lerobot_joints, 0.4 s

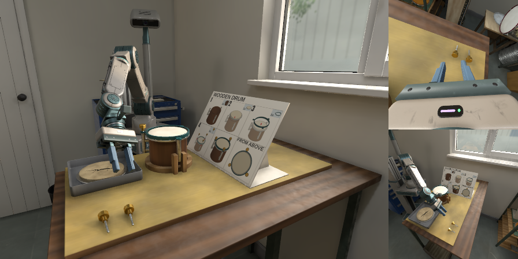R joints 49 41 4 83 54 21 83, 620 -483 977, 69 -25 -68, -5 -95 30, 37. Torso joints 482. Base. Camera 1157 -791 1252, -63 72 -27, 75 66 0
{"j1.pos": 49.2, "j2.pos": 41.2, "j3.pos": 4.4, "j4.pos": 82.9, "j5.pos": 53.9, "j6.pos": 20.6, "j7.pos": 83.3, "grip.pos": 34, "t1.pos": 482.1, "forward.pos": 0.0, "left.pos": 0.0, "turn_left.pos": 0.0}

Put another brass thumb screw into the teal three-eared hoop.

{"j1.pos": 48.4, "j2.pos": 52.5, "j3.pos": 4.3, "j4.pos": 71.6, "j5.pos": 60.1, "j6.pos": 20.1, "j7.pos": 100.9, "grip.pos": 34, "t1.pos": 482.0, "forward.pos": 0.0, "left.pos": 0.0, "turn_left.pos": 0.0}
